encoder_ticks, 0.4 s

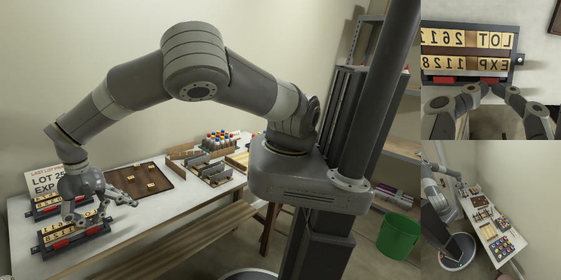R joints -58 66 -56 93 41 69 92, 606 196 64, -3 -4 -100, -63 -77 5, 3, tips 0 -16 176, 30 120 161, 0 11 178, -30 124 157. Torso joints 860. Base. Camera 186 667 571, 15 -91 -39, -98 -18 6
1391,2794,1414,3107,2513,2830,3099,3,0,-16,176,30,120,161,0,11,178,-30,124,157,860,0,0,2048

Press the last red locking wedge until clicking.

1393,2803,1415,3085,2506,2841,3111,4,0,-15,175,30,123,159,0,12,178,-30,124,157,860,0,0,2048
